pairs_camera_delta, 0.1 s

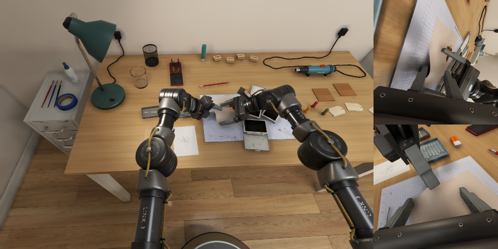R 173 -52 893, -79 25 57, 13 -83 54, 103. L 140 -61 879, 76 12 63, 57 -58 -58, 37. Camera 1489, 1 -55 -84

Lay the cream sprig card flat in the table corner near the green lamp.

R: position x=+0 y=+7 z=+12 rotation rx=-0.2 ry=+1.2 rz=-0.6 grip=-2 | L: position x=+9 y=-3 z=+5 rotation rx=-0.3 ry=-0.1 rz=-0.1
